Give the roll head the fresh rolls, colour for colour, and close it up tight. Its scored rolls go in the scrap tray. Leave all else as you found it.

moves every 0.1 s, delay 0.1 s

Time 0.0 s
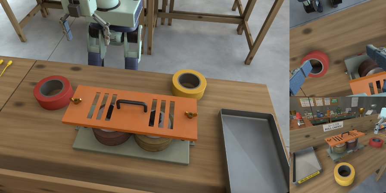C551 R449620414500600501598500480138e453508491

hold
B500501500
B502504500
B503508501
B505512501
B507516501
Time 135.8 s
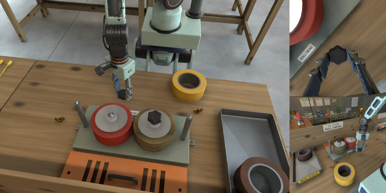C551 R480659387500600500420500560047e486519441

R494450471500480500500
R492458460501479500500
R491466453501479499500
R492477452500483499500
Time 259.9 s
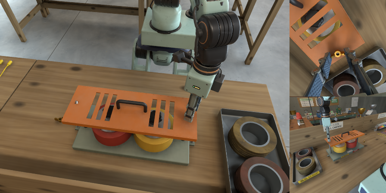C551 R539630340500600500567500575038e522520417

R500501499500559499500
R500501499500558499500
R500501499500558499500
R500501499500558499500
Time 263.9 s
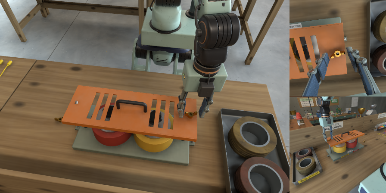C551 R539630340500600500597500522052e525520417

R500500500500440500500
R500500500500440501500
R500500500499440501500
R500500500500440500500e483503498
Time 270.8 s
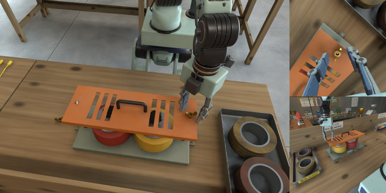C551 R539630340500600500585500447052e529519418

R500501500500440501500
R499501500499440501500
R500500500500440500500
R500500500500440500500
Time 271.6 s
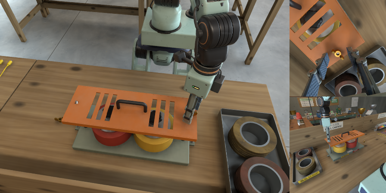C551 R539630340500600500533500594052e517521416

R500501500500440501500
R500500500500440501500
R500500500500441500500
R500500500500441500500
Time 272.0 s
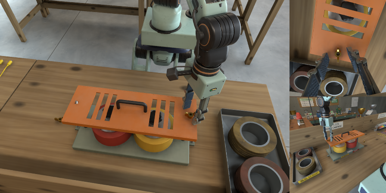C551 R539630340500600500446500584052e511523415

R500501500499440500500
R500500500499441500500e480509496
R500500500500445501500
R499500499500465501500
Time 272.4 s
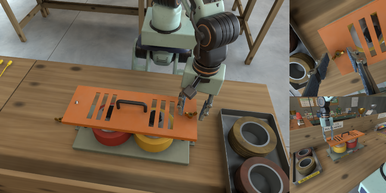C551 R539630340500600500401500512052e503527413

R500500500500488500475
hold
hold
hold
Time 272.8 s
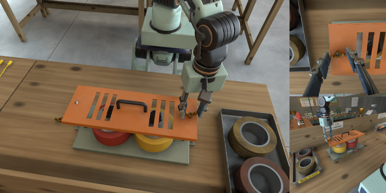C551 R539630340500600500400500491039e502527413

hold
hold
hold
hold
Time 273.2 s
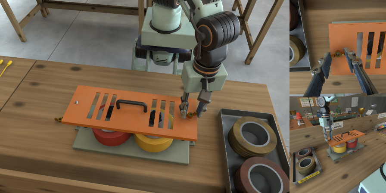C551 R539630340500600500400500491038e502527413

R500501500500524500500
R500501500500548499500
R500501500500557499500
R500500500500557499500
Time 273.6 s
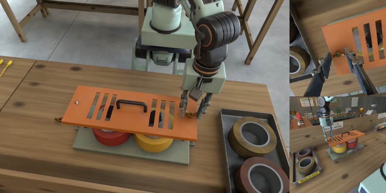C551 R539630340500600500407500536038e508524414

R500500500500557499500
R500500500500557499500
R500500500500558499500
R501500500500557499500
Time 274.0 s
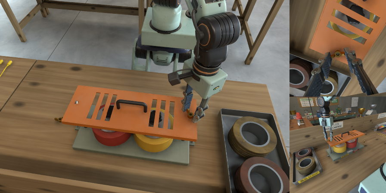C551 R539630340500600500467500594038e514522415

R501500500500557499500
R501500499500557499500
R501500499500558499500
R501500499500557499500
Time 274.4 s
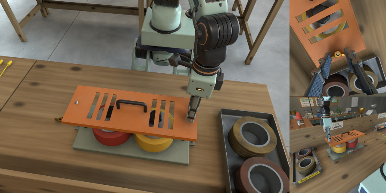C551 R539630340500600500550500586038e520521417

R500500499500557499500
R500500499500557499500
R500500499500557499500
R500500499500558499500
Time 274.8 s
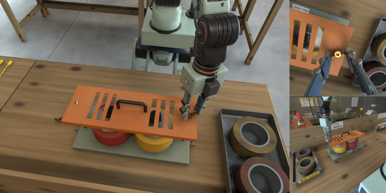C551 R539630340500600500598501518038e526520417

R500500499500558499500
R500500499500558498500
R500500499500557498500
R499500499499557499500
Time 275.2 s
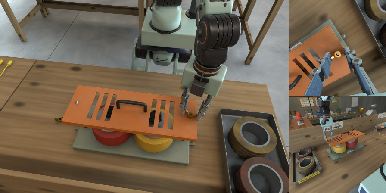C551 R539630340500600500577501437038e531520417

R499500499499557499500
R499499500499558499500
R499499500499558499500
R499499500499557500500
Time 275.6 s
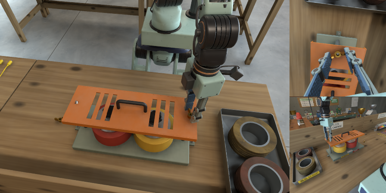C551 R539630340500600501502501400038e536520418

R499499500499558500500
R499499500500556500500
R499499501500549500500
R499499501500541500500
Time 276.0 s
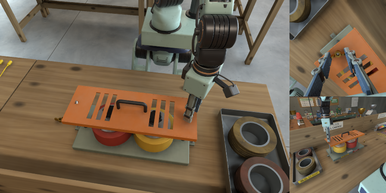C551 R539630340500600500427500431038e541520419

R499499501500533500500
R499499501500526500500
R499499501500519500500
R500499501500515500500e499499500
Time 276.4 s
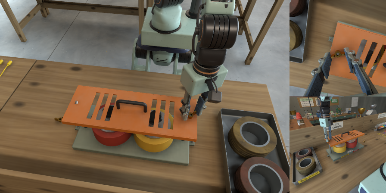C551 R539630340500600500405500470038e544521419

R500499501500512500500
R500499501500509499500
hold
hold
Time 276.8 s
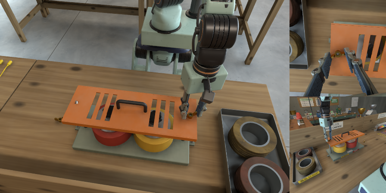C551 R539630340500600499401500484038e543520419

R500500500500500500500
hold
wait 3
R500500500500503500500
R500500500500505500500
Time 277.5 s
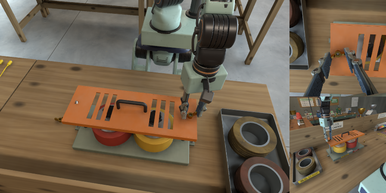C551 R539630340500600499401500485038e544520419

R500500500500505500500
hold
hold
R500500500500502500514
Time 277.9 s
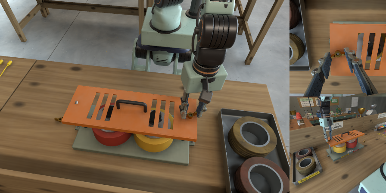C551 R539630340500600499401500488038e544520419

hold
hold
hold
hold
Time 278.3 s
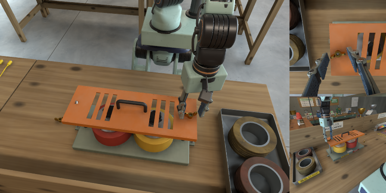C551 R539631340500600499401500489052e544520419

hold
R500492500
R500479500
R495470502500497500500
R487469503500491500500
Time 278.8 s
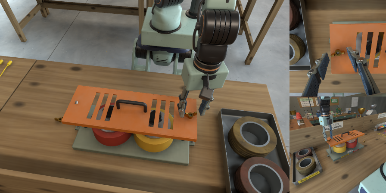C551 R539625340500600499401500489052e543518422

R474475505500485500500
R459483507500479500500
R447491510501474500500
R440495511501470501500
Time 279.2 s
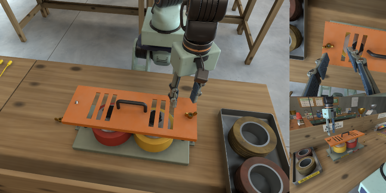C551 R525615343501600499407500464052e535515426

R436497512500466501500
R437497512500463500500
R436497512500461501500
R437498511500459501500
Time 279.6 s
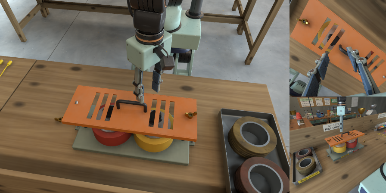C551 R498613348501600500437500423052e525515426

R438498511500458501500
R438498512500457501500
R437500512500456501500
R437504512500456501500
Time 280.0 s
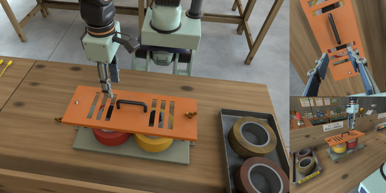C551 R471613354501600500495500400052e513517424

R438509511500456501500
R440514512500457501500
R442521511500457501500
R444529510500458501500
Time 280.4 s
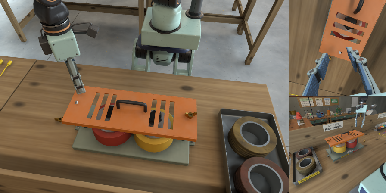C551 R444617359501600501556500417052e498523421

R450538509499460501500
R457545508499461501500
R465552506499463502500
R474557504499466502500
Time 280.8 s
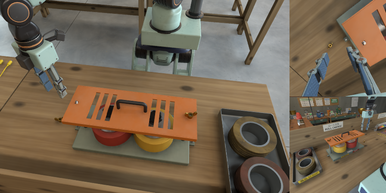C551 R423635363501600500593499464052e482534418

R483556503500470501500
R490553502500475501500
R495544500499482501500
R498533500499488501500
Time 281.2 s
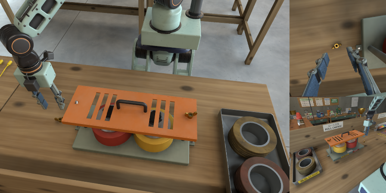C551 R417658364501600501600499504052e472545415

R499520500500493501500
hold
R501501499
hold
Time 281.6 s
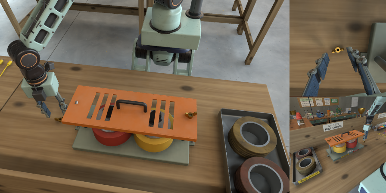C551 R416666364500600500599500513052e471548414

hold
R500510500
R500519500
R500522500
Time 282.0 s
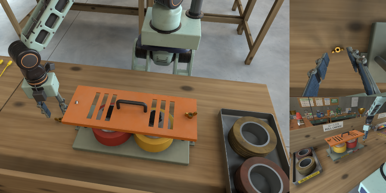C551 R416668364500600500599500513052e470550413

R500517500
R500509500
hold
hold
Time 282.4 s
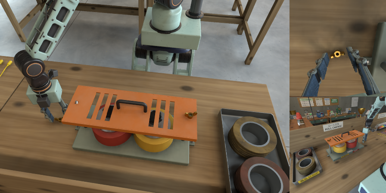C551 R416674364500600500599500513052e469552412

R500500500499500500476
hold
hold
hold
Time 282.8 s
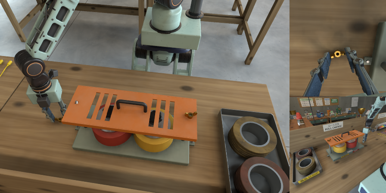C551 R416674364500600499599500513039e469552413

hold
hold
hold
hold
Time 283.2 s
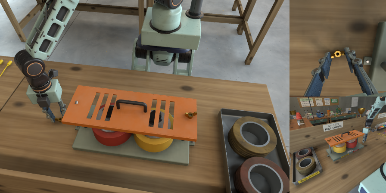C551 R416674364500600499599500513038e469552413

R500488500501497500500
R500475500501491500500
R501460500500473500500
R502452501500455500500
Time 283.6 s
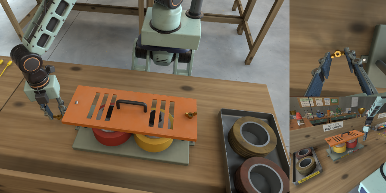C551 R416665364500600500595500533038e470547416

R504450500500447500500
R505452499501444500500
R507456498501442500500
R509458497500442500500
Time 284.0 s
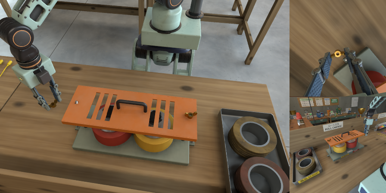C551 R419643364500600500539500592038e471538425

R513461497500443500500
R518463495501442500500
R526470493501443500500
R533478491500447500500
